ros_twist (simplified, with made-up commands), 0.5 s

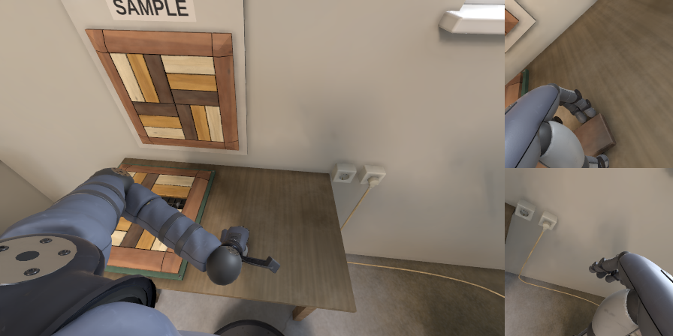R 380 -360 386, 0 0 -100, 100 0 0, 96, tips 15 -12 123, 21 106 124, 4 106 125, -13 107 122, -28 104 102. L 335 163 17, 1 1 -100, -95 -31 -1, 52, tips 15 -13 125, 24 -80 126, 7 -81 125, -10 -40 66, -22 -39 59. Base. Head 24 47. Camera 123 32 655, 62 28 -73, 41 -91 0

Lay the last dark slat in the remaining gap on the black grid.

right_twist: {linear: {x: 0.000, y: 0.000, z: 0.000}, angular: {x: 0.00, y: 0.00, z: 0.00}}
right_gripper: {position: 0.096}
right_thumb: {thumb_x: 0.000, thumb_y: 0.000, thumb_z: 0.000}
right_index: {index_x: 0.000, index_y: 0.000, index_z: 0.000}
right_middle: {middle_x: 0.000, middle_y: 0.000, middle_z: 0.000}
right_ring: {ring_x: 0.000, ring_y: 0.000, ring_z: 0.000}
right_little: {little_x: 0.000, little_y: 0.000, little_z: 0.000}
left_twist: {linear: {x: 0.000, y: 0.000, z: -0.003}, angular: {x: 0.00, y: 0.00, z: 0.00}}
left_gripper: {position: 0.028}
left_thumb: {thumb_x: 0.002, thumb_y: -0.038, thumb_z: -0.007}
left_index: {index_x: -0.001, index_y: 0.020, index_z: -0.003}
left_middle: {middle_x: -0.002, middle_y: 0.019, middle_z: -0.003}
left_ring: {ring_x: 0.000, ring_y: 0.000, ring_z: -0.004}
left_little: {little_x: 0.000, little_y: 0.000, little_z: -0.003}
cmd_vel: {linear: {x: 0.000, y: 0.000}, angular: {z: 0.000}}
head: {pan: 0.00, tilt: 0.00}
